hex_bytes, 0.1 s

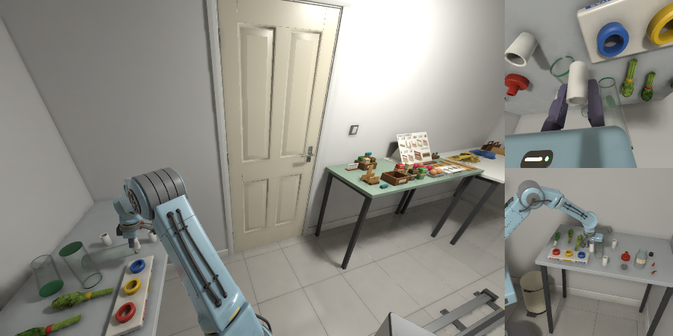R -484 568 477, -23 97 -6, 30 1 -95, 28. Base. Camera 1541, 0 43 90, 100 0 0

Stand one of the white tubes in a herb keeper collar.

8348D682D7E87F97B3AA4800800800
